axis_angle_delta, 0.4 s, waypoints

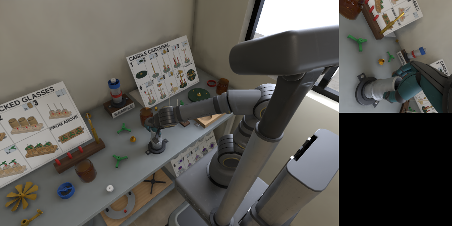R 351 153 118, 3 -21 -98, 98 18 -1, 39, tips 13 12 105, 17 61 106, 4 65 105. Base. Camera -135 475 816, 54 -45 -71, -64 -77 0

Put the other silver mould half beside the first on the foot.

position: 0.0 0.0 -0.2; gripper: 2.4; thumb: 0.1 2.3 -0.4; index: -0.1 -1.5 -0.3; middle: 0.0 -0.9 -0.2
